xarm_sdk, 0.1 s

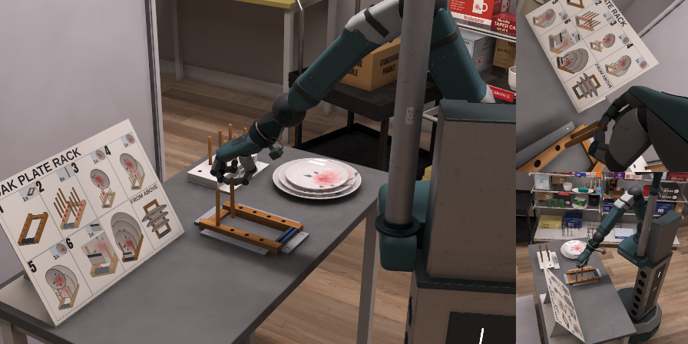R 144 537 138, 9 8 -99, 7 99 9, 0, tips 18 35 106, 19 55 108, 7 44 63. Base. Camera -1357 308 939, 89 10 -45, 11 -99 0
arm.set_servo_cartesian([144.4, 536.9, 138.5, 175.0, 5.0, 175.5])
arm.set_gripper_position(0)
arm.move_thumb(18.0, 34.8, 105.9)
arm.move_index(19.1, 54.8, 108.1)
arm.move_middle(6.6, 44.4, 63.0)
base.move(0.0, 0.0, 0.0)

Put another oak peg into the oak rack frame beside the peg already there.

arm.set_servo_cartesian([141.5, 537.3, 137.4, 175.2, 4.9, 175.6])
arm.move_thumb(18.2, 40.0, 103.5)
arm.move_index(19.8, 49.9, 105.3)
arm.move_middle(6.6, 43.9, 63.6)
